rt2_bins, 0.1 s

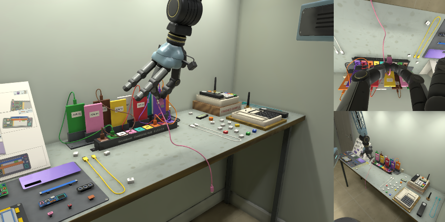R 428 534 1045, 19 24 -95, -62 78 7, 0, tips 0 -11 175, 30 124 158, 0 12 178, -30 128 154. Base. Camera -398 589 1231, 95 -9 -29, -9 -100 0

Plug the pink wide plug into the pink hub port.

0 139 140 112 135 122 129 254 128 128 128 128 128 128 128 128 128 128 128 128 128 128 128
